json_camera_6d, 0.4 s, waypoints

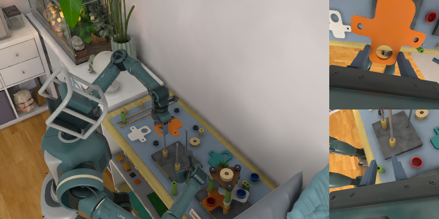R 75 278 1617, -26 8 96, 91 -30 28, 34. L -12 85 1703, 3 73 68, 44 60 -67, 62. Base. Camera 1480, -3 -73 -68
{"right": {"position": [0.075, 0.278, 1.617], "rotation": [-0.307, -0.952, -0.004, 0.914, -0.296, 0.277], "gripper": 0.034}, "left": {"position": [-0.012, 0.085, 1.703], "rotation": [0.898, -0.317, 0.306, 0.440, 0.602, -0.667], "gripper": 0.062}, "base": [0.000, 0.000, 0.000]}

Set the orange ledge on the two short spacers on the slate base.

{"right": {"position": [0.075, 0.279, 1.617], "rotation": [-0.307, -0.952, -0.004, 0.914, -0.296, 0.276], "gripper": 0.034}, "left": {"position": [-0.009, 0.127, 1.674], "rotation": [0.829, -0.397, 0.394, 0.558, 0.547, -0.624], "gripper": 0.056}, "base": [0.000, 0.000, 0.000]}
